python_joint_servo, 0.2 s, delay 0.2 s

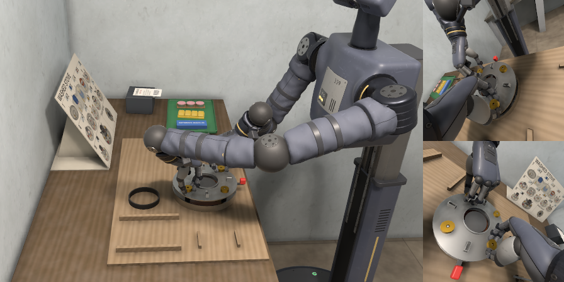R joints 20 15 -50 128 -11 -115 64, 413 -79 928, 1 0 -100, 95 -32 0, 17, tips 15 30 124, 24 62 125, 6 64 125, -10 42 57, -22 41 52. L joints 73 4 -78 44 105 -99 -111, 538 14 929, -1 0 -100, 87 48 -1, 18, tips 15 -30 124, 23 -60 125, 6 -65 126, -10 -42 57, -21 -41 52. Torso joints 755. Base. Camera 798 1145 1732, -24 -84 -48, -97 24 5
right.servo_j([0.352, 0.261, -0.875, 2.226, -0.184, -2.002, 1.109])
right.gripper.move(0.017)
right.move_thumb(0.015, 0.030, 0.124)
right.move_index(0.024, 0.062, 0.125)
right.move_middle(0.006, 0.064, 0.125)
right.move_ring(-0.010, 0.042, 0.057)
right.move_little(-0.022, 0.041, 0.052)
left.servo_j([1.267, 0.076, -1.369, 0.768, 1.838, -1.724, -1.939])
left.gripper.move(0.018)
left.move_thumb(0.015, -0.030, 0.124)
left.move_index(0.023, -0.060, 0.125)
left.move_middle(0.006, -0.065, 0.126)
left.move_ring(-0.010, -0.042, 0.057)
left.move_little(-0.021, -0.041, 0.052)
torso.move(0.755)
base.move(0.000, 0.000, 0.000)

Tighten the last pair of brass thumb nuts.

right.servo_j([0.356, 0.264, -0.877, 2.227, -0.177, -2.004, 1.114])
right.gripper.move(0.003)
right.move_thumb(0.015, 0.038, 0.122)
right.move_index(0.024, 0.059, 0.124)
right.move_middle(0.006, 0.058, 0.123)
right.move_ring(-0.010, 0.043, 0.056)
left.gripper.move(0.016)
left.move_thumb(0.014, -0.030, 0.124)
left.move_index(0.023, -0.061, 0.125)
left.move_middle(0.006, -0.062, 0.125)
left.move_ring(-0.010, -0.040, 0.063)
left.move_little(-0.021, -0.039, 0.057)
